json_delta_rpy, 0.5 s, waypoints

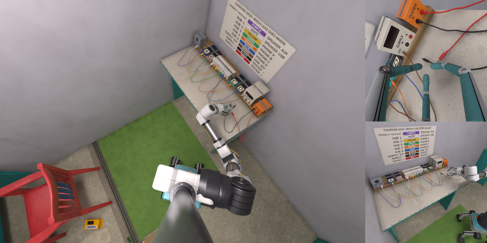R 630 -222 84, 54 -57 -62, -42 45 -79, 22, tips 0 -17 200, 15 9 200, -15 9 200. Base. Camera 29 3 1142, 35 9 -93, 24 -97 -1

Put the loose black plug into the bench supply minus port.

{"arm": {"position": {"x": 60.2, "y": -55.1, "z": -56.5}, "rotation": {"roll": -0.1, "pitch": 0.1, "yaw": 12.0}, "thumb": {"thumb_x": 0.0, "thumb_y": -0.1, "thumb_z": 0.0}, "index": {"index_x": 0.0, "index_y": -0.1, "index_z": 0.1}, "middle": {"middle_x": -0.2, "middle_y": 0.2, "middle_z": -0.1}}, "base": {"forward": 0.0, "left": 0.1, "turn_left": 0.0}}
